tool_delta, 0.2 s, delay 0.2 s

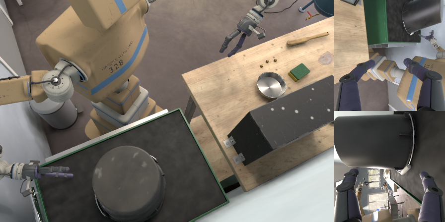R -318 981 156, 98 18 1, -18 98 0, 126, tips 0 -74 147, 0 74 146. L 290 853 628, -53 66 -53, -63 -73 -28, 60, tips 0 39 146, 0 -38 146. Camera 1089, 5 92 39, 100 -5 0

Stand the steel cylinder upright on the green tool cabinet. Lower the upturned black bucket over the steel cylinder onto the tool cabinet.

done
